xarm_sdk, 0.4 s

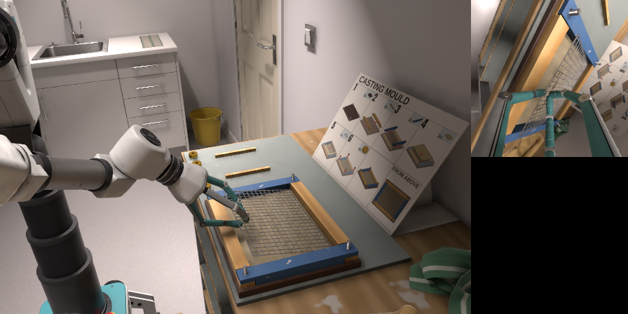R 494 -361 928, 68 4 -73, 74 -1 68, 3, tips 0 -15 199, 4 2 198, -4 3 199. Base. Camera 316 -1049 1459, 21 86 -47, 96 -27 -6
arm.set_servo_cartesian([493.7, -361.0, 927.7, 137.3, -2.0, 90.8])
arm.set_gripper_position(15)
arm.move_thumb(0.0, -14.9, 199.4)
arm.move_index(3.9, 2.2, 198.5)
arm.move_middle(-3.8, 2.6, 198.5)
base.move(0.0, 0.0, 0.0)

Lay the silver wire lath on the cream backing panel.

arm.set_servo_cartesian([492.6, -361.1, 931.4, 138.0, -2.0, 90.8])
arm.set_gripper_position(25)
arm.move_thumb(0.0, -13.3, 198.8)
arm.move_index(9.5, 5.3, 198.3)
arm.move_middle(-9.7, 5.7, 198.4)
base.move(0.1, 0.1, 0.0)
